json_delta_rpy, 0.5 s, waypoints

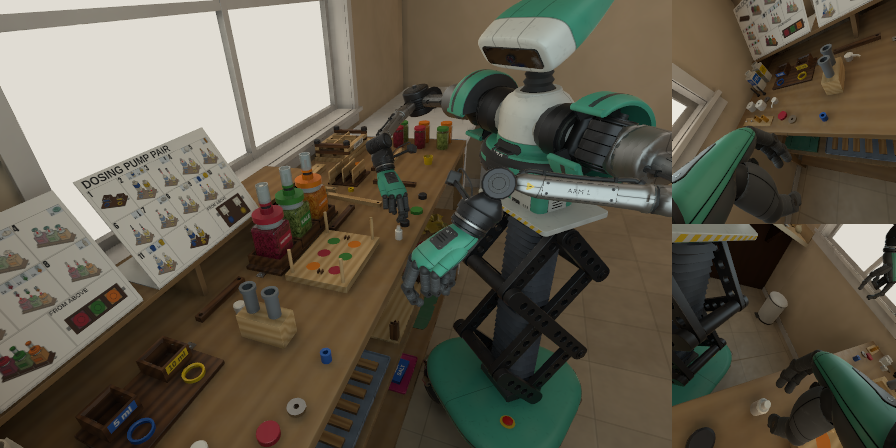R 312 -185 87, 1 -1 -100, 1 100 -1, 34, tips 14 22 125, 23 71 126, 6 71 125, -10 40 66, -22 39 60. L 464 315 206, -1 0 -100, -100 1 1, 38, tips 15 -20 125, 24 -73 125, 7 -73 126, -10 -40 66, -21 -39 60. Base. Camera 735 817 670, -19 -85 -48, -96 27 -10

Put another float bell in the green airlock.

{"right": {"position": {"x": -0.6, "y": 1.3, "z": -36.9}, "rotation": {"roll": 0.0, "pitch": 0.5, "yaw": 0.0}, "grip": 0.13, "thumb": {"thumb_x": 0.9, "thumb_y": 11.2, "thumb_z": 0.0}, "index": {"index_x": 0.7, "index_y": -13.9, "index_z": 0.1}, "middle": {"middle_x": 0.0, "middle_y": -9.8, "middle_z": 0.0}, "ring": {"ring_x": 0.0, "ring_y": 0.0, "ring_z": -0.7}, "little": {"little_x": 0.9, "little_y": -0.5, "little_z": 0.3}}, "left": {"position": {"x": 0.0, "y": 0.0, "z": -0.2}, "thumb": {"thumb_x": -0.1, "thumb_y": -0.2, "thumb_z": 0.0}, "index": {"index_x": 0.0, "index_y": -0.4, "index_z": 0.5}, "middle": {"middle_x": 0.0, "middle_y": 0.4, "middle_z": -0.2}, "ring": {"ring_x": 0.0, "ring_y": -0.3, "ring_z": 0.3}, "little": {"little_x": 0.2, "little_y": 0.0, "little_z": 0.0}}, "base": {"forward": 0.1, "left": 0.0, "turn_left": 0.0}}
